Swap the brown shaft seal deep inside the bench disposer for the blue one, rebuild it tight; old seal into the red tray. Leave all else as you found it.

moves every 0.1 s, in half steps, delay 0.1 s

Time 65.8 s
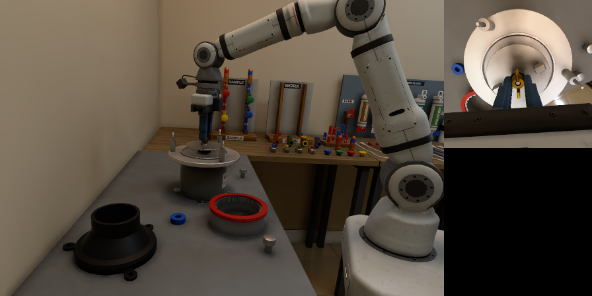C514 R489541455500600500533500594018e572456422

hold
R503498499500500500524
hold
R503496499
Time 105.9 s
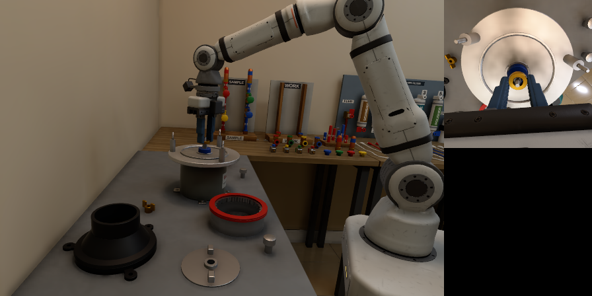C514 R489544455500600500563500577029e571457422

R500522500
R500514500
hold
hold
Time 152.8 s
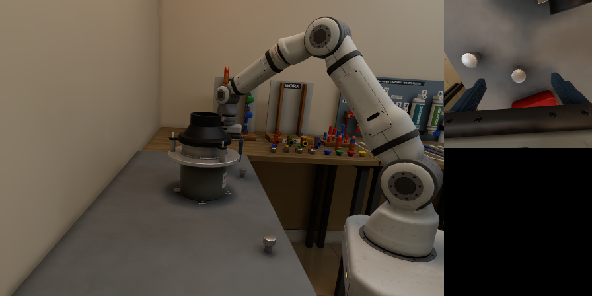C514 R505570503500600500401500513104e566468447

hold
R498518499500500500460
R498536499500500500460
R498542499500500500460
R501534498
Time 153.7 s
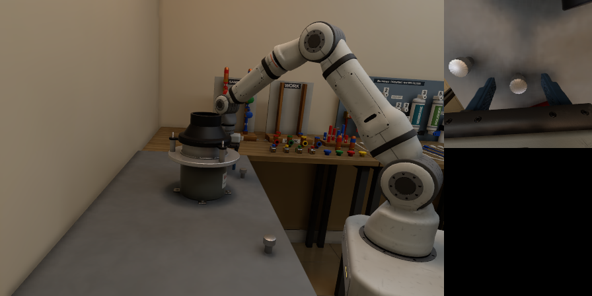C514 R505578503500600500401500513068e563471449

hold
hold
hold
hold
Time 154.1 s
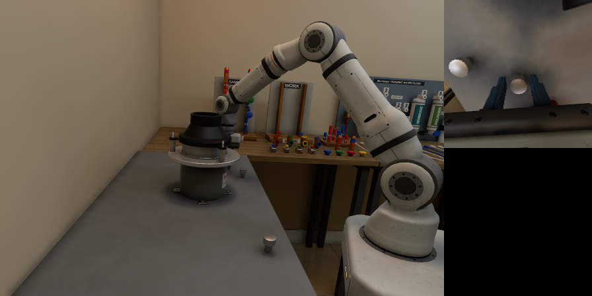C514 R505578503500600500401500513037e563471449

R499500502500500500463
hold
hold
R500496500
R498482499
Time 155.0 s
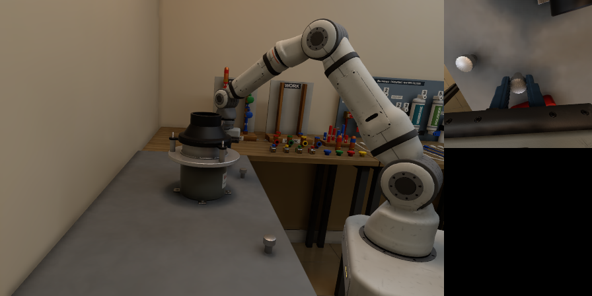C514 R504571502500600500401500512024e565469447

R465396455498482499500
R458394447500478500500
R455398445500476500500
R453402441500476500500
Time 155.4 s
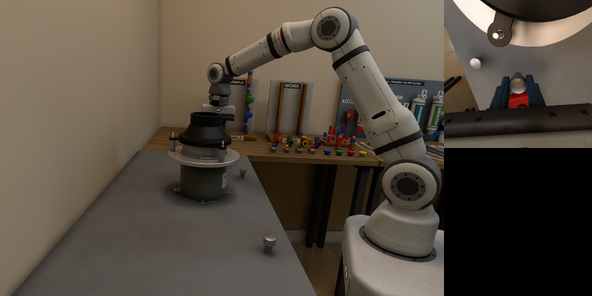C514 R495547491500600500400500498024e567463437

R451406437498476499500
R448410433498476499500
R445414431499476502500
R441422426499476502500
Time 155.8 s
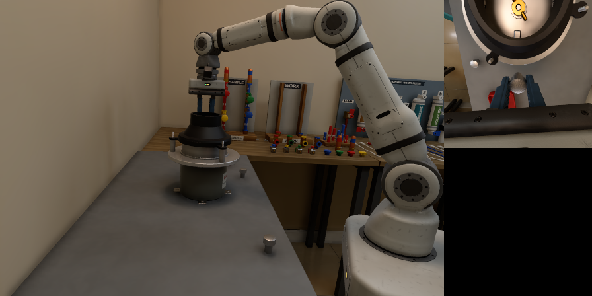C514 R486530480501600500402501482024e565462433

R439432422500478500500
R438458424500480500500
R441490426500480500500
R455530442499484502500
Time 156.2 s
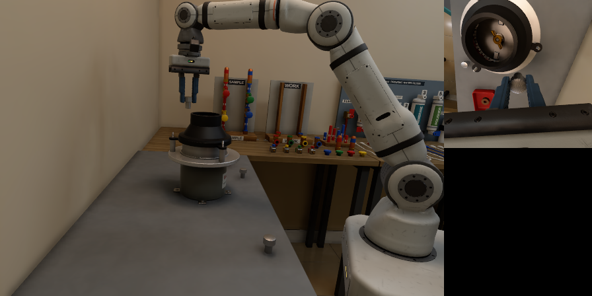C514 R473516463500600500406500466024e559465428

R470562463499488502500
R485568483500492500500
R494556491
R499530497
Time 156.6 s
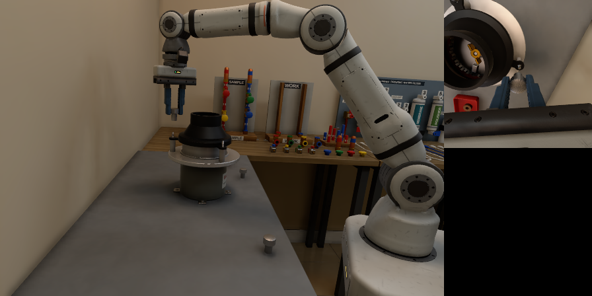C514 R466526454500600500410500457024e554467425

hold
R502498501
hold
R500500500
R500504500
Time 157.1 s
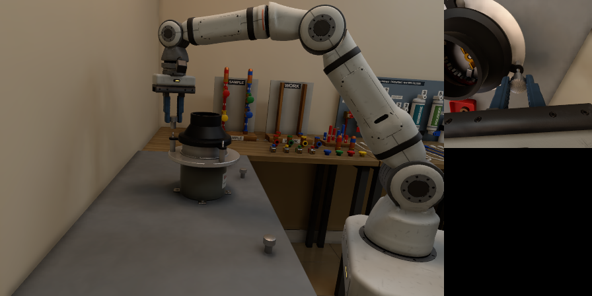C514 R466530454500600500410500457024e554467425

R500510500
R500514500
R502516501
R502516501
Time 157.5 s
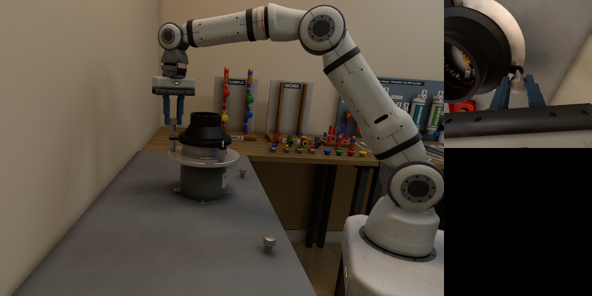C514 R466532454500600500410500457024e554467425

R500514500
R500514500
R500512500500504500500
R500506500499522502500
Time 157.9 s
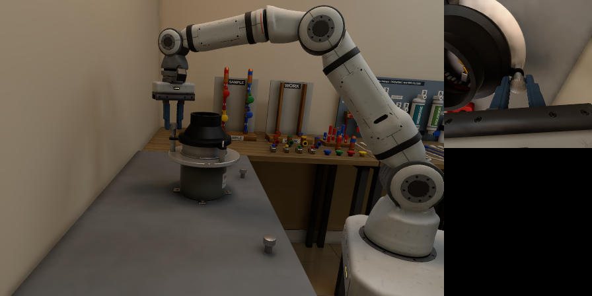C514 R466535454500600500410500457025e553468425

R500504500498542499500
R500504500500552500500
R500504500499550502500
R500504500497532501500
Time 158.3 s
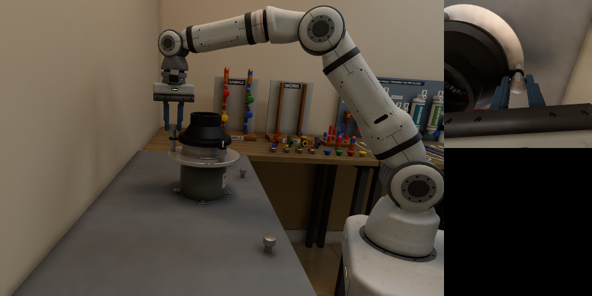C514 R466535454500600500401500485024e553468425

hold
R500504500500504500500
hold
hold
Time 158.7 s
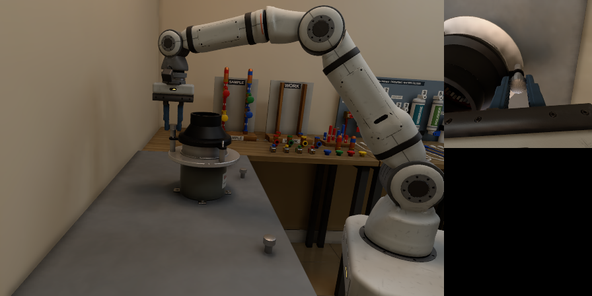C514 R466536454500600500400500495024e553468425

R500502500500500500511
hold
R500500500
R499498497
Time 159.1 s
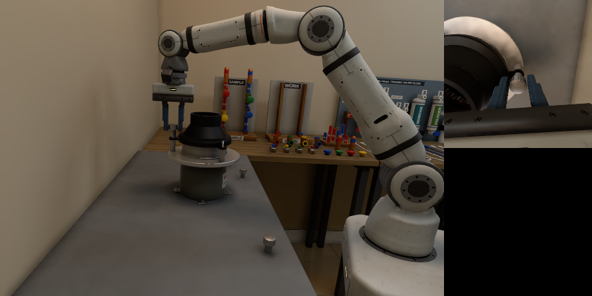C514 R466536454500600500400500495034e553468425

R494498481
R482502466
R463504470
R449502490
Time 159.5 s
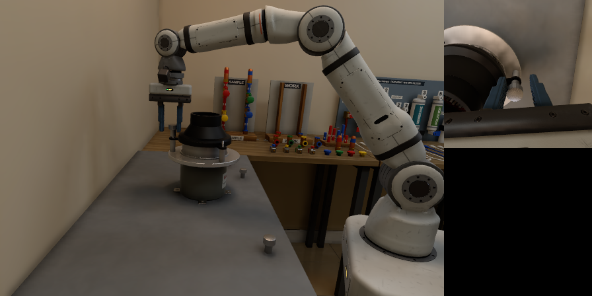C514 R463536448501600500400501495037e551469423

R454502522
R477502540
R497502554
R511502551
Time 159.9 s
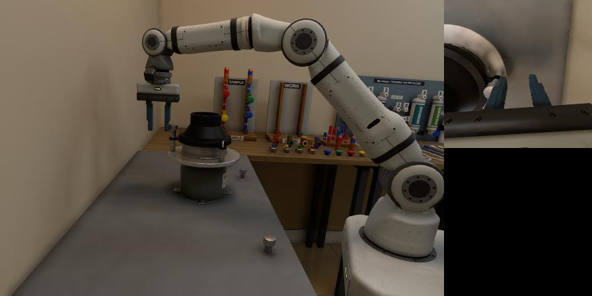C514 R456536453500600500400500496035e545475425

R534502532500498500500
R553502514
R548502482
R525500456
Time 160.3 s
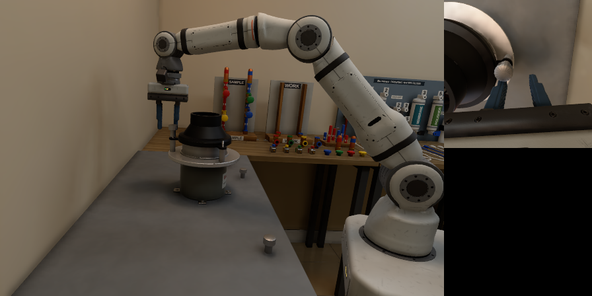C514 R463536459499600500400499495036e549472428

R504500445
R490500450
R470500470
R449500487
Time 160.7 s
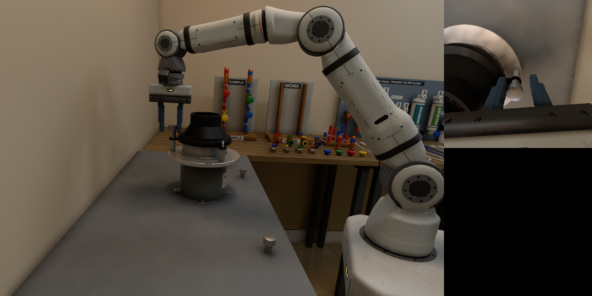C514 R464536450501600500400501495037e552468424

R452500521
R479500541
R497500554
R511500551
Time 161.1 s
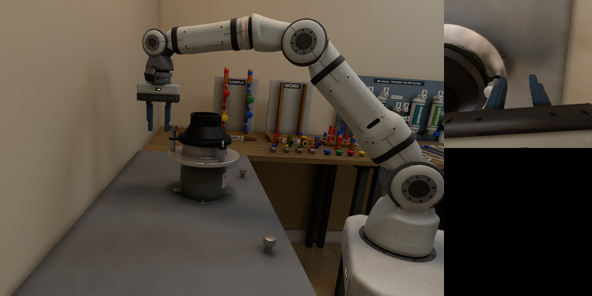C514 R456536454500600499400500495034e545475427

R534500532
R554500513
R548500482
R525498456
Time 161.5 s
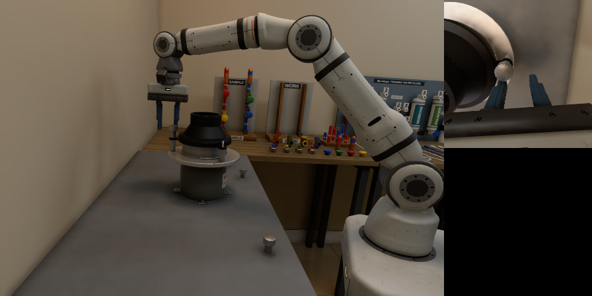C514 R463536459499600500400499495036e549472428

R504498445
R490498450
R470498470
R449498487
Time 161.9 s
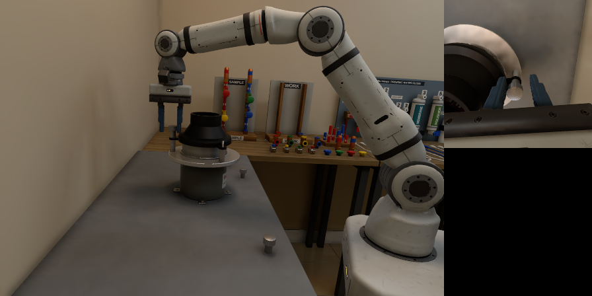C514 R463536449501600500400501495037e551469423

R446498519
R469500542
R489500558
R505500557
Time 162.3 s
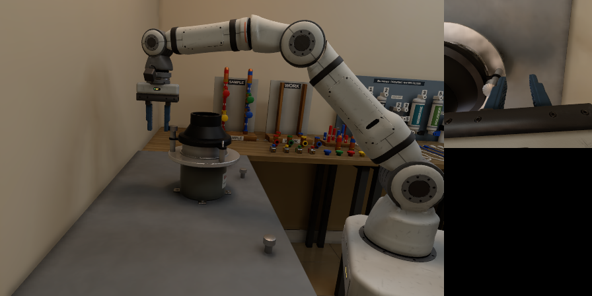C514 R455536454500600500400500495035e544475426

R537500535
R565500511
R556496478
R528498459
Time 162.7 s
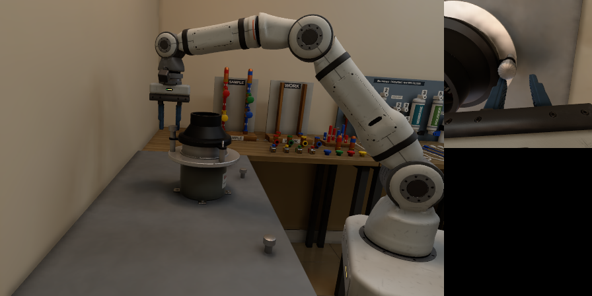C514 R464536459500600500400500495035e549472428

R506500466
hold
hold
hold
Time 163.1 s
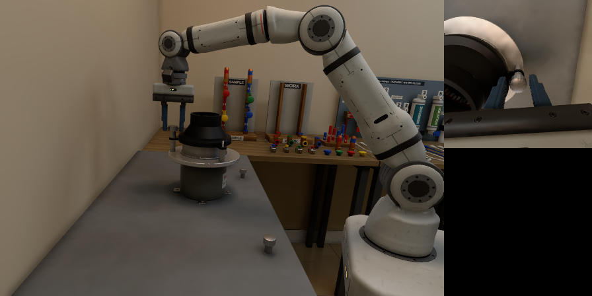C514 R466536454500600500400500495035e554467425

hold
hold
R500500500500500500481
hold
hold
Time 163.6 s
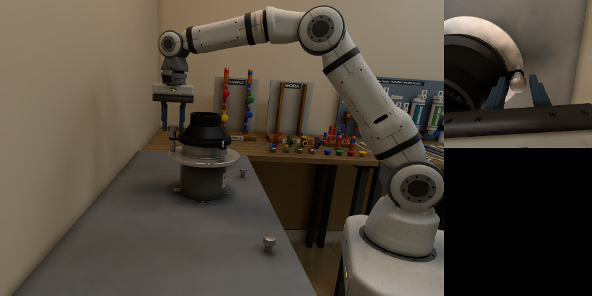C514 R466536454500600500400500495035e553468425

hold
hold
hold
R500500500500526500500
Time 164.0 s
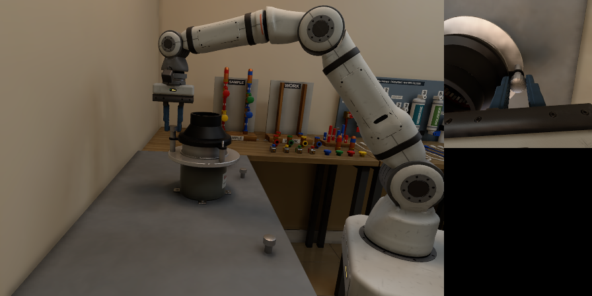C514 R466536454500600500400500495025e553468425

R500500500500570500500
R500500500500600500500
R500500500500610500500
R500500500500612500500
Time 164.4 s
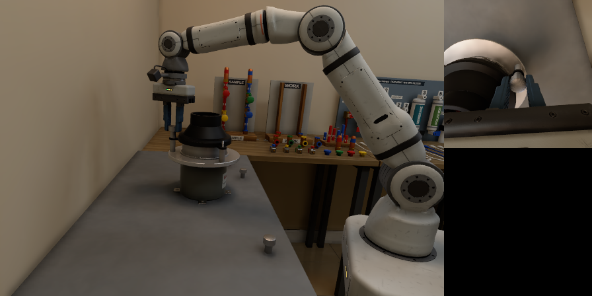C514 R466536454500600500411500546025e553468425

R500500500500612500500
R500500500500612500500
R500500500500614500500
R500500500500614500500
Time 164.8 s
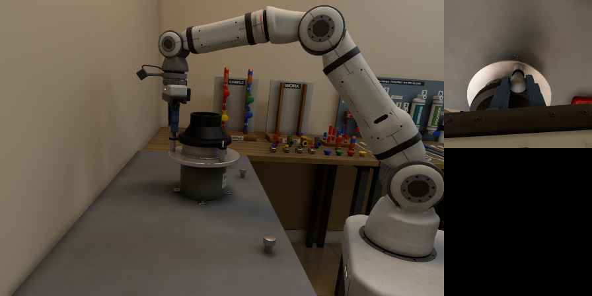C514 R466536454500600500473500596025e554467425

R500500500500616500500
R502500501500616500500
R502500501500616500500
R500500500500592500500
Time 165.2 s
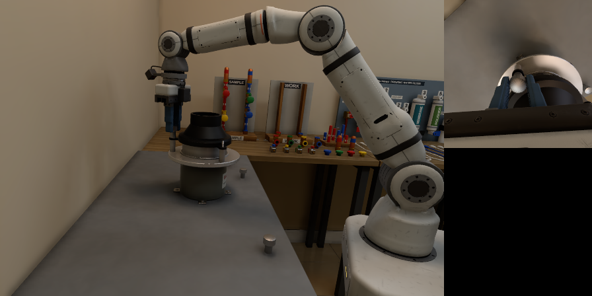C514 R466536454500600500562500579026e554467425

R500500500500546500500
hold
hold
hold
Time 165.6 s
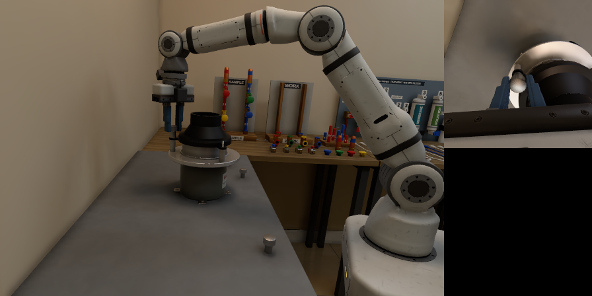C514 R466536454500600500576500565025e553468425

hold
hold
R502502501
hold
R503502499500502500500
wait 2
R503500499500502500511
hold
R502498501
R502494501
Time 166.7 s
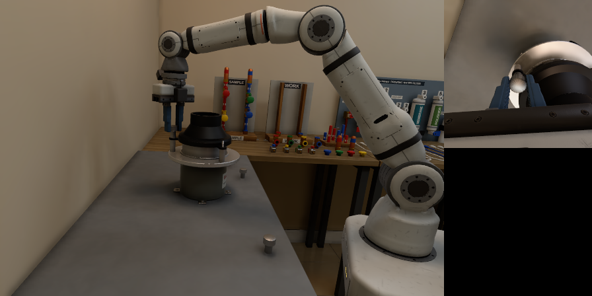C514 R466536454500600500576500565030e554467425

R500478500
R500458500
R503430499
R508410506500498500500
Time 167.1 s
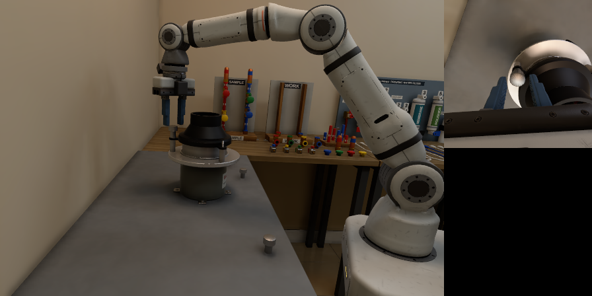C514 R466530454500600500576500565036e554467425

R533408523500494500500
R562426540500492500500
R590458556500488500500
R605494566500484500500
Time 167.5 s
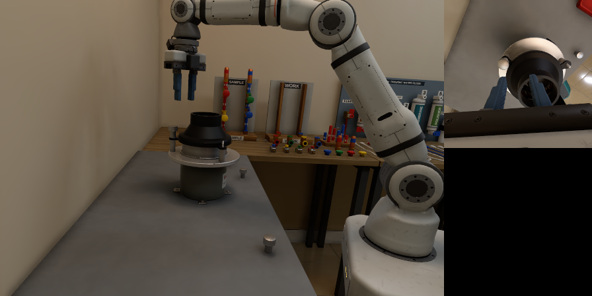C514 R475513460500600500573500568036e560464425

R609526571500482500500
R605546569500482500500
R599562565501484498500
R594576561501484498500
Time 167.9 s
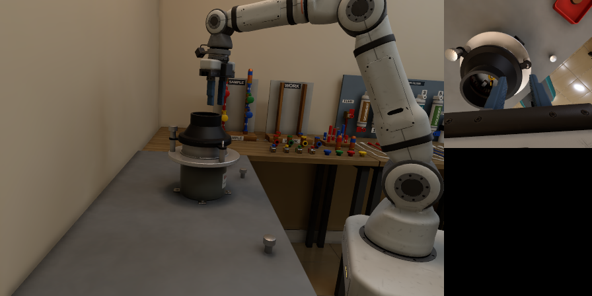C514 R498519475499600500564501577036e576456426

R585588556501482498500
R578598548501482498500
R564608541500482500500
R552616533500484500500
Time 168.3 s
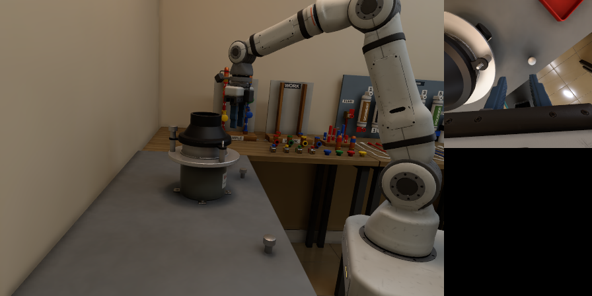C514 R516539486500600500553500585036e584453428

R538620526501488498500
R526616515501490498500
R513594506
R503566502
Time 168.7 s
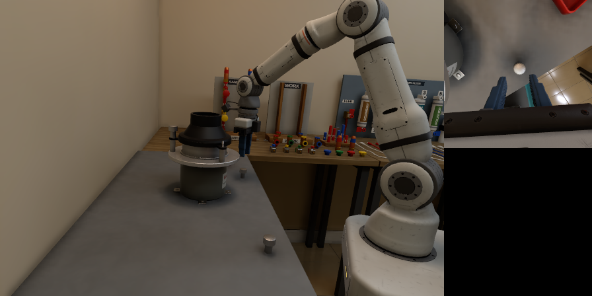C514 R523564491500600500546500589036e581456435

R500532500
hold
hold
hold
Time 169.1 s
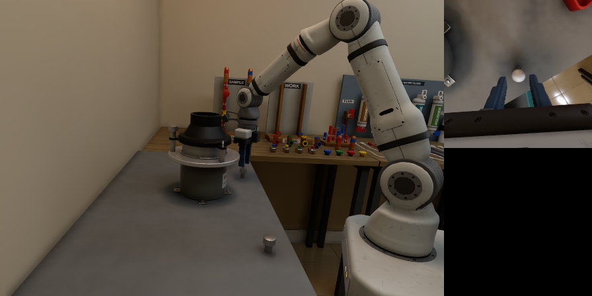C514 R523570491500600500546500589036e578458438

R500500500
R500510500
R499528502
R498538503
R499536502
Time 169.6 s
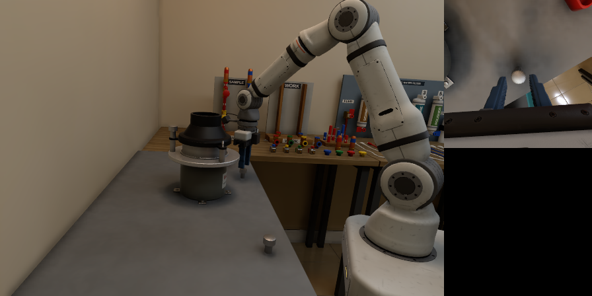C514 R523573491500600500546500589036e577459439

R502526501
hold
R500502500
hold
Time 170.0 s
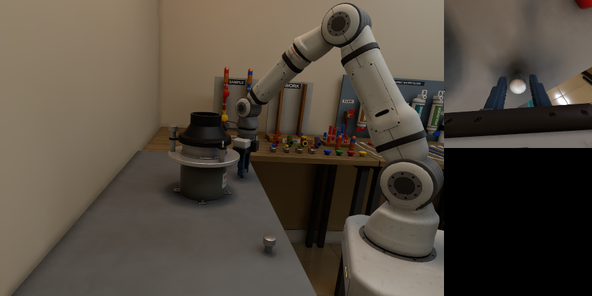C514 R523579492500600500546500589036e574461442

hold
R500500500500500500464
hold
hold
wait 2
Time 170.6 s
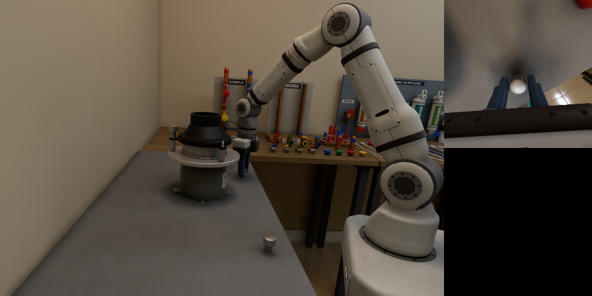C514 R523579492500600500546500589026e574461442

hold
R501488498500498500500
R501468498
R497440498500494500500
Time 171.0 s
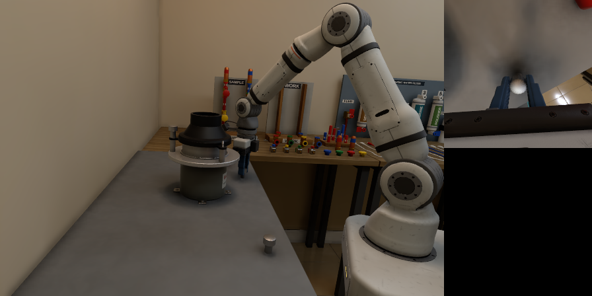C514 R523578491500600500545500589025e575461441

R492414497500486500500
R486394493500480500500
R480380486500474500500
R469378479500472500500
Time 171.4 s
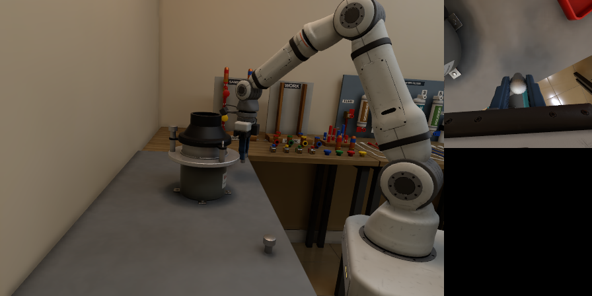C514 R521561491500600500537500593025e580456435

R455380470500472500500
R440394459500472500500
R427414450500474500500
R429448452498480499500
